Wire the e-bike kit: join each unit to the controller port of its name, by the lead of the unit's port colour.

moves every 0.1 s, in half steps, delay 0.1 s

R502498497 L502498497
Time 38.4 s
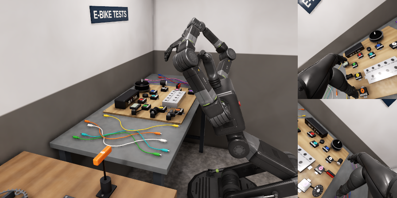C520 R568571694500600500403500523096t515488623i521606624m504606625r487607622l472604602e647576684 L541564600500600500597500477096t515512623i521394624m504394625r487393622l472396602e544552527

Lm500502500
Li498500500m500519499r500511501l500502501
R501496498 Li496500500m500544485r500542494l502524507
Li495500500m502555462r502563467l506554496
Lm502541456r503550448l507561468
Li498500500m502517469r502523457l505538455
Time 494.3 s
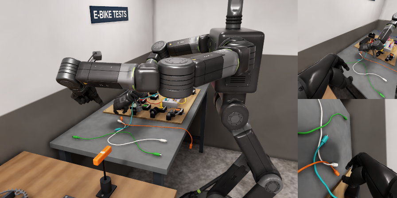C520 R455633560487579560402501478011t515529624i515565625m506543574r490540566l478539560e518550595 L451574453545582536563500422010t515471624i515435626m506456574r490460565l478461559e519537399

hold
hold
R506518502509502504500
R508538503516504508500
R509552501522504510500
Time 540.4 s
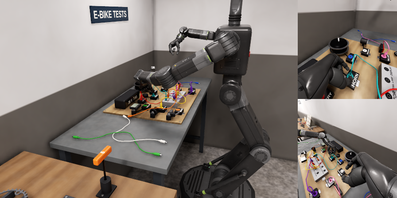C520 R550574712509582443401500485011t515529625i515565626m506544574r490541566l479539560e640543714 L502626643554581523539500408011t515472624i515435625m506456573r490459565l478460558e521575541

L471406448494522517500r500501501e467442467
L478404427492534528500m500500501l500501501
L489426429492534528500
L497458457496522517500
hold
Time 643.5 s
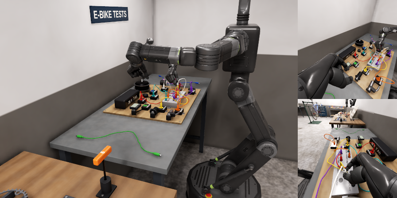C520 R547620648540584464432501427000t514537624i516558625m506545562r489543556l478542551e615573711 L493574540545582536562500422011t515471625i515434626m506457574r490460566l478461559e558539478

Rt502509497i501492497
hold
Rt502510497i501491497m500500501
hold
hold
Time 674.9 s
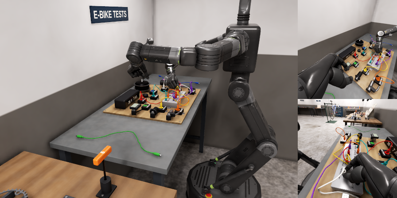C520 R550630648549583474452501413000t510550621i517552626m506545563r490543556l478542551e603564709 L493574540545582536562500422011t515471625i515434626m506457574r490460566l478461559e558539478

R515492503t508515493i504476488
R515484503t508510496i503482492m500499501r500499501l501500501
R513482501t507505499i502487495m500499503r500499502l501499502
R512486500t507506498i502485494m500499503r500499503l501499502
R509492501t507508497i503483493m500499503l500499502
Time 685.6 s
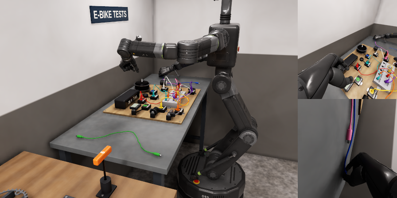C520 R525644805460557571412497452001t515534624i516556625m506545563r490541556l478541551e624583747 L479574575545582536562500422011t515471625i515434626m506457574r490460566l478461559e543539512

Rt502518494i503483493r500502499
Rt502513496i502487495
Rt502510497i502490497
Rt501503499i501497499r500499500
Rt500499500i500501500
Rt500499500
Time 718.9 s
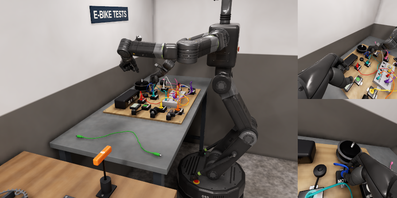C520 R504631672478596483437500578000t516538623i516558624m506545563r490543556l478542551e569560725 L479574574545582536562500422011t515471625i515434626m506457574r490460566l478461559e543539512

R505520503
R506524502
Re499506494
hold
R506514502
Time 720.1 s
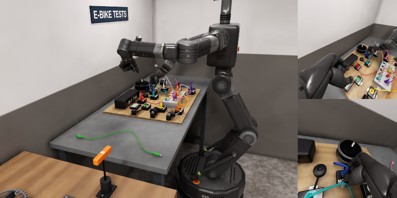C520 R504632672479596483437500578000t516537623i516558624m506545563r490543556l478542551e569560725 L479574574545582536562500422011t515471625i515434626m506457574r490460566l478461559e543539512

hold
R503494499
hold
hold
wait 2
R503490499
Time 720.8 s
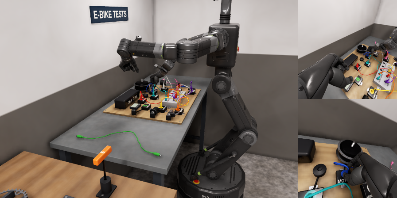C520 R504632672479596483437500578000t516537623i516558624m506545563r490543556l478542551e569560725 L479574574545582536562500422011t515471625i515434626m506457574r490460566l478461559e543539512

hold
hold
Rt504526488i505474487
Rt501509497i501491497
Rt500499500i500501500
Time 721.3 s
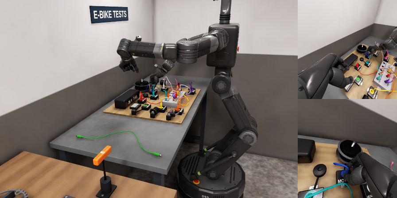C520 R504632672479596483437500578000t515537623i516559625m506545563r490543556l478542551e569560725 L479574574545582536562500422011t515471625i515434626m506457574r490460566l478461559e544539512

Rt500499500i500501500
Rt500498500i500501500
Rt500498500i500501500
Rt501497500i500502500
Ri500502499
Rt500497500m500500501r500500501l500500501
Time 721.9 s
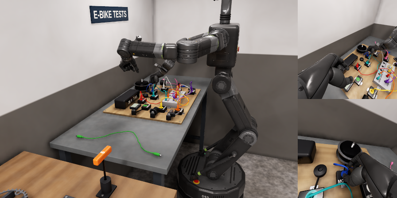C520 R504631672479596483437500578006t516533623i516562625m506545563r490543556l478542551e569560725 L479574574545582536562500422011t515471625i515434626m506457574r490460566l478461559e543539512

Rt499497500i499501500m500498504r500500503l500498504
Rt499497501m500499504r500499504l500499503
Ri500501501m500499507r500498506l501498505
R504494500r500499504l500500503
R507476504m500500503r500501504l500500503
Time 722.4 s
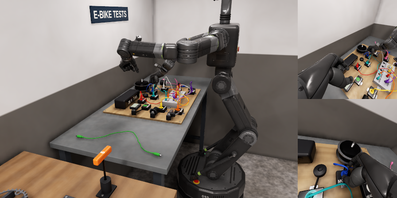C520 R504631672479596483437500578010t515529624i515565625m506543569r490541561l478540556e569560725 L479574574545582536562500422011t515471625i515434626m506457574r490460566l478461559e543539512

R510454506m500500502r500500502l500500502e499472513
R512426510i499500500m500500502r500500502e500456522
R514408511m500500502l501500501e503448525
R514398511m500500502r500499501l501500501e504444524
R512400510r500499501e505446522
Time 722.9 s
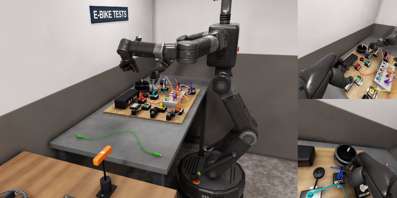C520 R506616673479596483437500578010t515529624i515565625m507543572r490541565l478540559e570550730 L479574574545582536562500422011t515471625i515434626m506457574r490460566l478461559e543539512

R510412506r500499501l500499501e501452513
R507434504m500501501
R505462503
hold
R503496502
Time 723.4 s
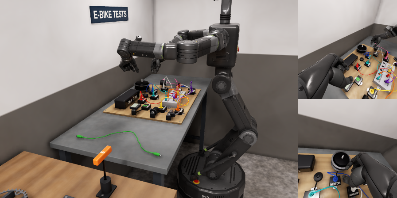C520 R508600675479596483437500578010t515529624i515565625m507544574r490540566l478539560e570542733 L479574574545582536562500422011t515471625i515434626m506457574r490460566l478461559e543539512

hold
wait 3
R502502501
hold
hold
hold
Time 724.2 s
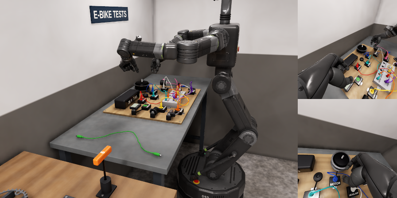C520 R508601675479596483437500578010t515529624i515565625m507544574r490540566l478539560e570543732 L479574574545582536562500422011t515471625i515434626m506457574r490460566l478461559e543539512

B499501500
B492506500
B480515500
B468524500
B461529501
B460529501
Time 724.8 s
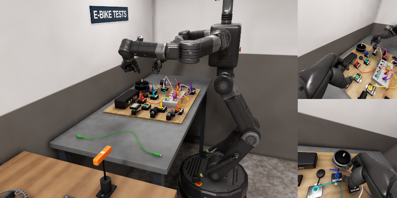C520 R513601666479596482437501578010t515529624i515565625m507544574r490540566l478539560e578543721 L484574566545582535562499422011t515471625i515434626m506457574r490460566l478461559e552538499

B467524501
B480515500
hold
hold
hold
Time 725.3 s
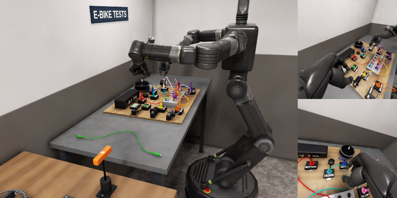C520 R522600652479596483437500578010t515529624i515565625m507544574r490540566l478539560e585543711 L494573551545582536562500422011t515471625i515434626m506457574r490460566l478461559e557539491

hold
hold
hold
hold
R501500506
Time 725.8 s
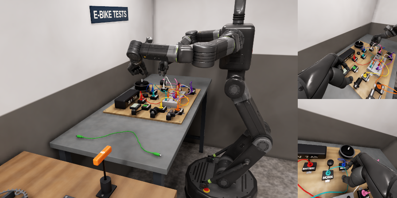C520 R521600652479596483437500578010t515529624i515565625m507544574r490540566l478539560e584543711 L493574552545582536562500422011t515471625i515434626m506457574r490460566l478461559e558539490

hold
hold
hold
R505498522505494496500
R505500551508488491500
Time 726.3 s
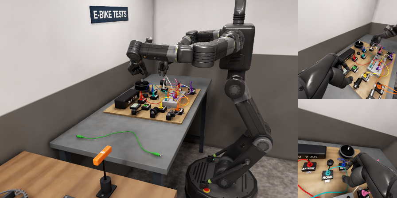C520 R521601653480596483437500578010t515529624i515565625m507544574r490540566l478539560e584543711 L492574553545582536562500422011t515471625i515434626m506457574r490460566l478461559e557539490

R507504585511482486500
R509506604514478485500e552478555
R509508622518472483500e560470558
R509508630521470482500e562468554
R510508635524468482500
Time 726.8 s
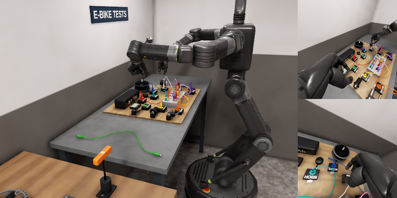C520 R523603676494600492424500565010t515529624i515565625m507544574r490540566l478539560e597537724 L493574553545582536562500422011t515471625i515434626m506457574r490460566l478461559e557539490

R512508636525468483500
R512508636527468484500
R512510636529468485500e552482531
R512512634528468487500
R513512635528468490500
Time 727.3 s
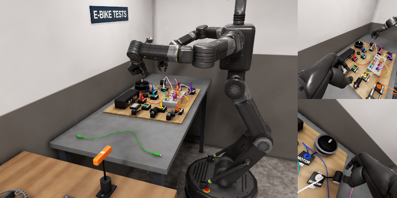C520 R526605709507599514410500543010t515529624i515565625m507544574r490540566l478539560e611533733 L493574553545582536562500422011t515471625i515434626m506457574r490460566l478461559e557539490

R513520635530468491500
R515526631531466492500e537502517
R515538628531466492500
R514548626532466494500
R516564620533466497500
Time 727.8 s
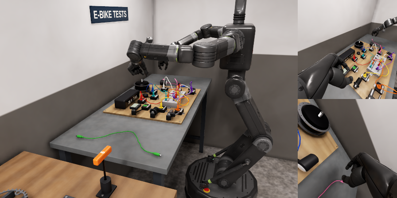C520 R528612742507591540401501517010t515529624i515565625m507544574r490540566l478539560e620535737 L493574553545582536562500422011t515471625i515434626m506457574r490460566l478461559e557539490

R514574611532466499500
R514578597529470500500e504540498
R511572579525474502500
R509560556519480503500
R507544538512486503500
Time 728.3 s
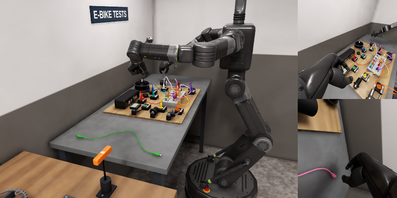C520 R531629767496579561400501492010t515529624i515565625m507544574r490540566l478539560e621545736 L493574553545582536562500422011t515471625i515434626m506457574r490460566l478461559e557538490

R503522518508492503500
hold
hold
hold
hold
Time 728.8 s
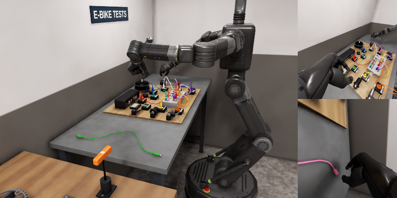C520 R531633771492576564401500487010t515529624i515565625m507544574r490540566l478539560e621549736 L493574553545582536562500422011t515471625i515434626m506457574r490460566l478461559e557538490

hold
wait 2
R504518498512502503500
R505540496527504506500
R509556494537504509500
R506550494537502509500
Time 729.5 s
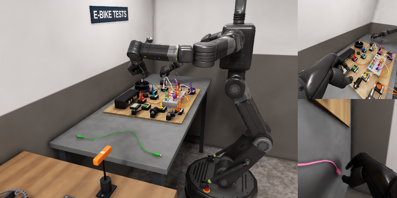C520 R531639770491566574401499489010t515529624i515565625m507544574r490540566l478539560e621557734 L493574553545582536562500422011t515471625i515434626m506457574r490460566l478461559e557539490

R507538497525502506500
R502524497
R502510501
hold
hold
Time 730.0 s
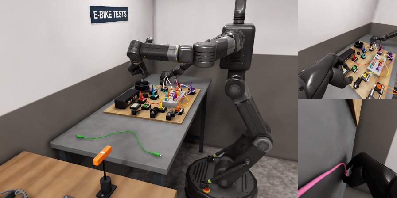C520 R532644770490558581401498490010t514529624i515565625m507544574r490540566l478539560e620565731 L493574553545582536562500422011t515471625i515434626m506457574r490460566l478461559e557538490

hold
Rt502500500
Rt502503500i501497500
Rt502505500i501495500
R502498501t501505500
Rt501505500i500494500
Rt501505500i501494500
Rt501505500i501494500
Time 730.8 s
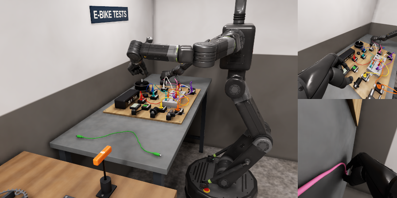C520 R532644770490558581401498490003t514534625i515560626m507544574r490540566l478539560e620564731 L493574553545582536562500422011t515471625i515434626m506457574r490460566l478461559e557539490

Rt501506498i501493498
Rt502517493i503482492m500500497r500501498l501501498
Rt504526488i505473487r500500497
Rt502519493i503481492m500500497r500500497l501501497
Rt502514495i503485494m500500497r500500497
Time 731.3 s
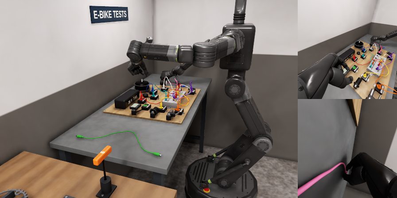C520 R532644770490558581401497490000t514536624i516558625m507544572r490540564l479540558e620564731 L493574553545582536562500422011t515471625i515434626m506457574r490460566l478461559e557539490

Rt502513496i502487495m500500497r500500497l501500498
Rt503515495i503485494m500500497r500500497l500500498
Rt503518493i503482492m500500497r500500497l500500498
Rt503515495i503485494m500500497l500500498
Rt502513496i502486495m500500497r500501497l500501498
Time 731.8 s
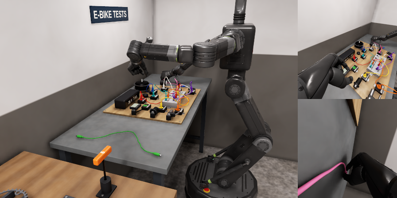C520 R532644770490558581401497490000t514536624i516558625m507544567r490540560l479540554e620564731 L493574553545582536562500422011t515471625i515434626m506457574r490460566l478461559e557539490

Rt502514495i502485494m500500497l500501498
Rt502518494i503482493m500500497l500501498
Rt502513495i502486495m500501498r500501499l500501498
Rt503515495i503485494
Rt503518494i503482493r499501499
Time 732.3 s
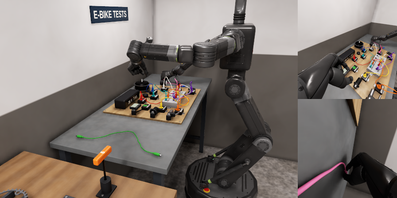C520 R532644770490558581401498490001t514536624i516558625m507545563r490542557l478542551e620564731 L493574553545582536562500422011t515471625i515434626m506457574r490460566l478461559e557539490

Rt503521492i504479491r499501499
R503486499t503519493i504481492m500500499
R503466499t503517494i503482493r500501499e507474514
R506438494500498500500t503514495i502484494e520454525
R513414484497498501500t503508498i499490497e537440531
R520392472496496500500i501491497e552430534
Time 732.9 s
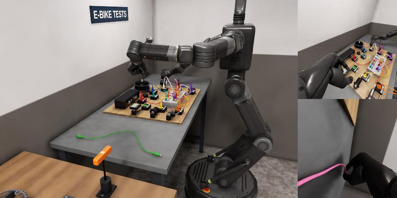C520 R532637769490558581401498489001t514536624i517558625m507545562r490543556l478542551e624557735 L493574553545582536562500422011t515471625i515434626m506457574r490460566l478461559e557539490

R525376461493496500500t502510497i501489496e558424532
R530374450489494498500t502513496i502487496
R537378438485492497500t502515495i502486495
R545388427482486495500t502516494i503484494
R552404415475482494500t502517494i503483493
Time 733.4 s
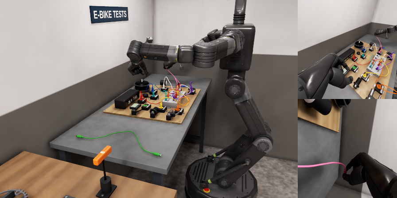C520 R539609758486565575401497484001t515536624i516558626m507545562r490543556l478542551e640541741 L493574553545582536562500422011t515471625i515434626m506457574r490460566l478461559e557539490

R558418402469478492500t502518493i503482492
R562436392463478491500
R559450386463476488500i503482493
R555462381464476486500
R552468379465474484500
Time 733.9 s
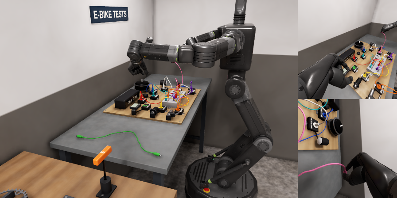C520 R552593732480583552406498467000t515536624i516558625m507545562r490543555l478542551e657535741 L493574553545582536562500422011t515471625i515434626m506457574r490460566l478461559e557539490

R550474378465474484500
R549476377464474482500e512490496
R547480376465476480500e497488498
R538486375465474477500e476484504
R527492370464474474500
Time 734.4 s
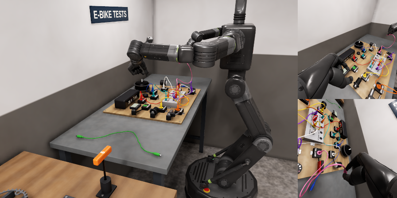C520 R564588701484596524414499448000t515536624i516558625m507545562r490543555l478542551e659533741 L493574553545582536562500422011t515471625i515434626m506457574r490460566l478461559e557539490

R503500369462472473500
R478510372463470472500
R449522379466470468500
R424530392468472468500e333506475
R409540405472474470500e333522459
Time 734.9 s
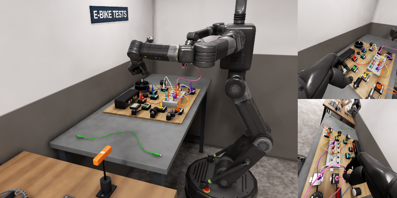C520 R561590669506600494429500429000t515536624i516558625m507545562r490543555l478542551e629531739 L493574553545582536562500422011t515471625i515434626m506457574r490460566l478461559e557538490

R399546416473476471500e341540440
R402560423477478473500
R408574429477478473500
R428590442482480476500
R451594459487484480500
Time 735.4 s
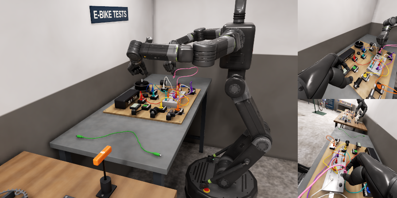C520 R539605649533592478445500417000t515536624i516558625m507545562r490543555l478542551e595547721 L492574553545582536562500422011t515471625i515434626m506457574r490460566l478461559e557538490

R471584474493490486500e447562435
R484566487494494491500
R493540496
hold
R502502501500500500500t501511496i502487495
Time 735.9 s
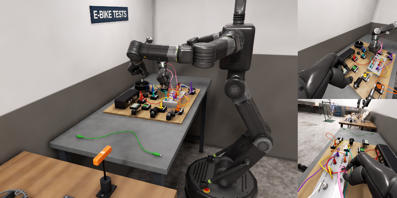C520 R533620643544586475451499413000t515536624i516558625m507545562r490543555l478542551e587557711 L493574553545582536562500422011t515471625i515434626m506457574r490460566l478461559e557539490

Rt501508498i501491497
hold
Rm500500501
hold
hold
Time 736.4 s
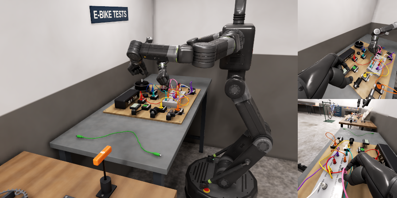C520 R533621643544586475451500413002t514535624i516558625m507545563r490543555l478542551e587557711 L493574553545582536562500422011t515471625i515434626m506457574r490460566l478461559e557539490

hold
hold
R502498504
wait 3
R511502505499500494500t502511497i502490497r500500501
R519508507499500487500t502514495i502486495
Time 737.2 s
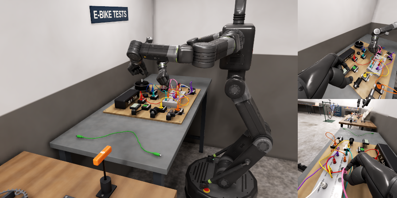C520 R533621644544586475451500413002t514535624i516558625m507545563r490543556l478542551e588557711 L493574553545582536562500422011t515471625i515434626m506457574r490460566l478461559e557539490

R524512511499500483500t502514495
R520512510498500484500t502514495i503485494
R515512507499500490500r500500499
R508514503
R504514500
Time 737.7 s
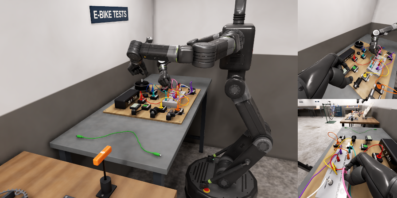C520 R537624645553581474451504413001t514535624i517557625m507545563r490543556l478542551e588560710 L493574553545582536562500422011t515471625i515434626m506457574r490460566l478461559e557539490

R502512501
R502508501
R502506501
hold
hold
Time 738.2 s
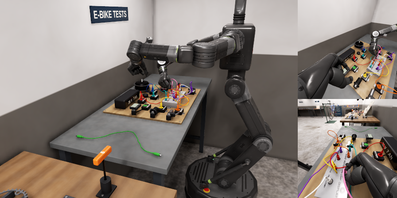C520 R537626645553581474451504413001t514535624i517557625m507545563r490543556l478542551e588561709 L493574553545582536562500422011t515471625i515434626m506457574r490460566l478461559e557539490

Rt504518494i502483494
Rt504521492i502480492
Rt504524491i503477490
Rt505527489i505475488
Rt505529487i506472486
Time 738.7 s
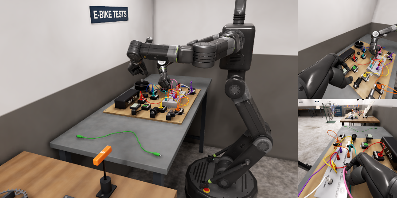C520 R537626645553581474451504413000t514536624i516557625m507545563r490543556l478542551e588561709 L493574553545582536562500422011t515471625i515434626m506457574r490460566l478461559e557539490

R503502502t505530486i506471485
R503506502
R504510500
R504512500
R504514500
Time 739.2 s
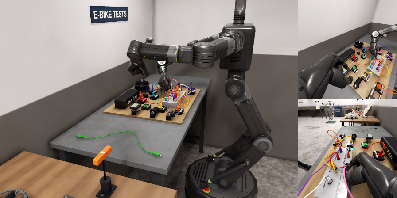C520 R537627645553581474451504413000t515536624i516557625m507545563r490543556l478542551e588562709 L493574553545582536562500422011t515471625i515434626m506457574r490460566l478461559e557539490

R505516503
R505516503
hold
hold
hold
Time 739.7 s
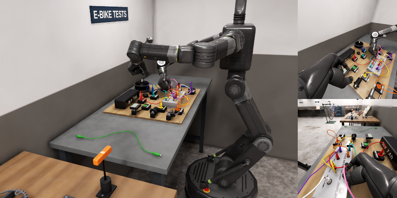C520 R537628645553581474451504413000t517537624i516557625m507545563r490543556l478542551e587563708 L493574553545582536562500422011t515471625i515434626m506457574r490460566l478461559e557539490

R509516504
R509518504t501529487i506470485
R509518504
hold
R508512503
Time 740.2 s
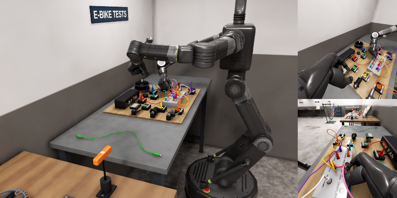C520 R537629645553581473451503413000t517537624i516557625m507545563r490543556l478542551e588563708 L493574553545582536562500422011t515471625i515434626m506457574r490460566l478461559e557539490

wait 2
R508506503
R509500501
R509494501e500490504
R507490500t500529487i506470484e498488503
Re496488502
Rt502526489i505472486
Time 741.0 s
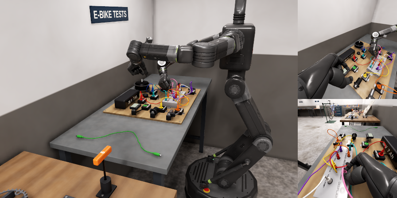C520 R538628645553581474451504413000t514537624i516557626m507545563r490543556l478542551e588561709 L492574553545582536562500422011t515471625i515434626m506457574r490460566l478461559e557539490

Rt504529487i506469484
Rt505529487
hold
R502498501t506529487
hold
hold
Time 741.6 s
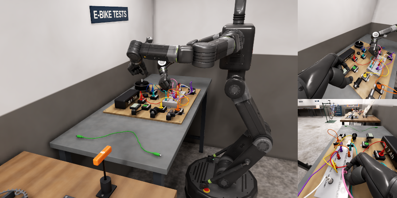C520 R538628645553581474451504413000t512537624i516557626m507545563r490543556l478542551e588561709 L493574553545582536562500422011t515471625i515434626m506457574r490460566l478461559e557539490

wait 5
Rt505521492i504478490
R503496499t501506498i501493498
R503494499t500499500i500501500
Rt500499500i500501500
Rt500499500i500502500
Rt501499500i500502500
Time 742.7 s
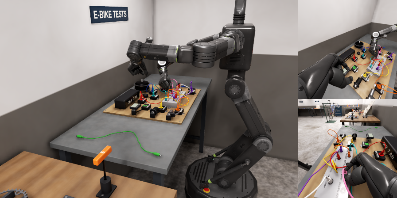C520 R538627645553581474451504413004t512534624i516560626m507545563r490543556l478542551e588561709 L493574553545582536562500422011t515471625i515434626m506457574r490460566l478461559e557539490

Rt502495500i500506500m500500502r500499502l500499501
R502498501t503494500m500498504r500499504l500498504
Rt502496500i499503500m499499507l501498506
Rm499500505r500499506l500500504
Rt501500500m500500504r500500504l500500502
Rm500500502r500500503l500500502
